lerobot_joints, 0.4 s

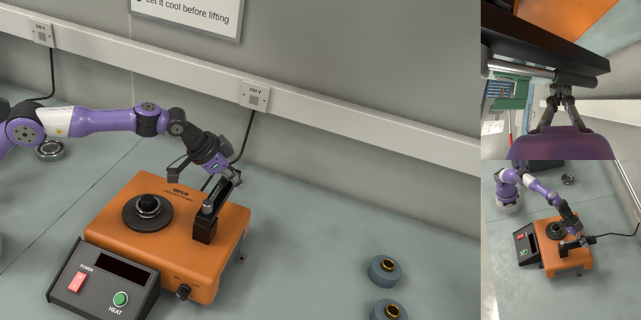R joints 15 49 45 0 45 -4, 560 -145 192, 64 -16 -75, 20 98 -4, 0. Camera 228 -718 777, 39 68 -62, 91 -40 12
{"j1.pos": 14.6, "j2.pos": 48.8, "j3.pos": 45.1, "j4.pos": -0.3, "j5.pos": 44.6, "j6.pos": -3.7, "grip.pos": 0}

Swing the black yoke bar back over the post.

{"j1.pos": 10.6, "j2.pos": 43.7, "j3.pos": 50.2, "j4.pos": 2.6, "j5.pos": 54.2, "j6.pos": -2.6, "grip.pos": 0}
